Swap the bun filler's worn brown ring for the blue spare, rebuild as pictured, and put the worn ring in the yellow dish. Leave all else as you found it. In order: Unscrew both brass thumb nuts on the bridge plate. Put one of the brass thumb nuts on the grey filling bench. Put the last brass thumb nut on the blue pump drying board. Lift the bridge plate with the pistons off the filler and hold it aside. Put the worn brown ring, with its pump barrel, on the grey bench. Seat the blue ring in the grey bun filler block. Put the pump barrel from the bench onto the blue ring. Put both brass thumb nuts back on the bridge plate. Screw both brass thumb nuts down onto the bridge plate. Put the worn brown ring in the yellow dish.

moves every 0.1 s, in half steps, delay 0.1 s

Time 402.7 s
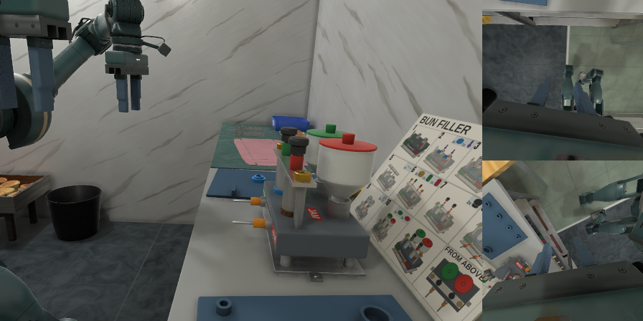C515 R438511349500600500409500541044e383466298 L436521439501600499480500402044e391477500

R545504487500604500500e519504515 L500490500500504500500
R545504487500604500500e523506514 L500490500500506500500
R545504484499604499500e523506514 L500488500
R545506484497604500500e519502521 L500488500500504500500
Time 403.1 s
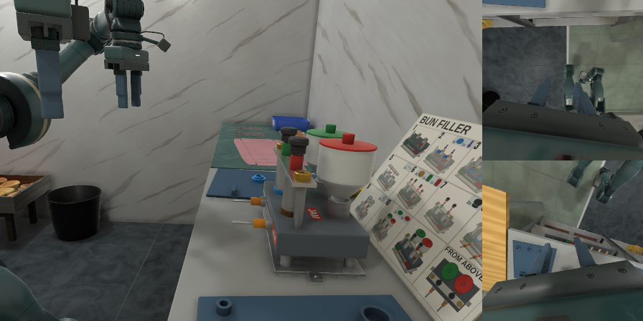C515 R448512345500600501466499594044e388467301 L436519439501600499477500403044e391476499

R545504487497604500500e523504520 L500488500500504500500
R545504487499606499500e527510516 L500490500500504500500
R546504486499606499500e526512517 L500490500500506500500
R545504484499604499500e527512519 L500492500
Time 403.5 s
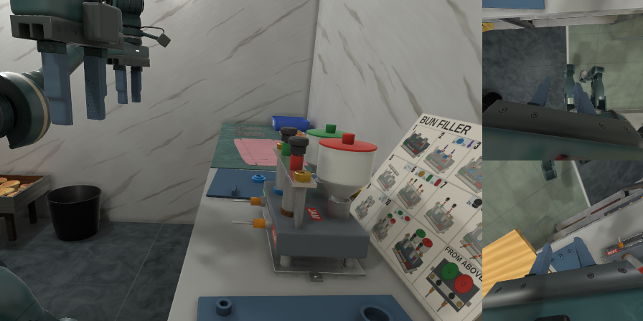C515 R458513342500600500543500590044e394469305 L436516439501600499473500404044e391476499

R542504487499604499500e526512520 L500492500500504500500
R540504488500604500500e527516516 L500494500500504500500
R536504489500604500500e524514518 L500494500500504500500
R532504490497604500500e522514515 L501496501500506500500
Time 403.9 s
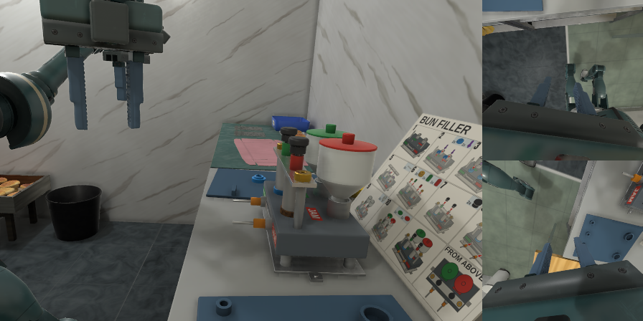C515 R467514339500600501595500532044e400472309 L436515439501600499471499404044e391476499

R525502491497604500500e518510514 L500496500
R520500493499604499500e514510509 L500496500500504500500
R514502495499594499500e509508508 L500498500500504500500
R509502498499578499500 L500500500500504500500
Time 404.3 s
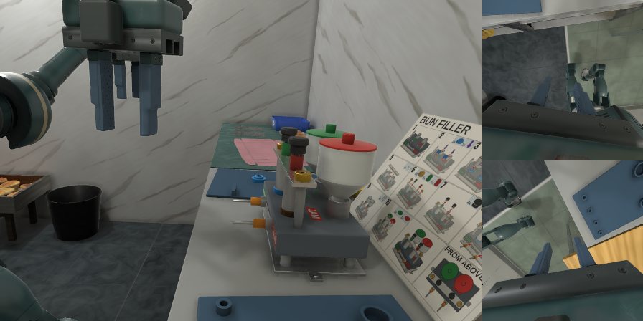C515 R472514338500600500591500458044e403474312 L436514439501600499467499406044e391476499

R503500500500548500500 L500500500
R501498499500520500500
R501500499
hold
